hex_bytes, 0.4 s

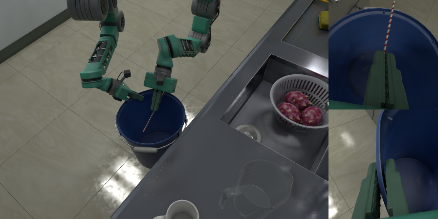R -136 925 737, 75 66 9, 44 -38 -81, 10. L -78 827 592, -26 71 -65, -93 0 37, 1. Camera 1575, -4 81 59, 100 5 0

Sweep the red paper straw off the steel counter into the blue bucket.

800800800800800800FFE57F8CFA057FC80080FFEF
